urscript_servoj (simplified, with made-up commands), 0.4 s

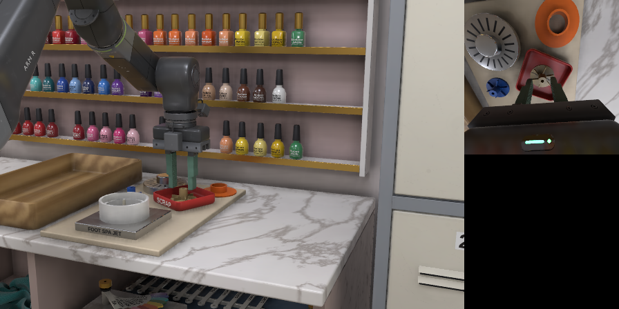R joints -18 56 60 0 63 7, 683 127 56, 0 0 -100, 18 -98 0, 35. Torso joints 423. Base. Camera -202 -587 367, 81 54 -22, 55 -83 0
servoj([-0.3061, 0.9771, 1.0523, -0.0045, 1.1071, 0.1268])
rq_move(174)
set_torso([0.423])
set_base([0.000, 0.000, 0.0000])

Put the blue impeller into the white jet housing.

servoj([-0.4422, 0.9319, 1.0893, -0.0048, 1.1173, 0.2625])
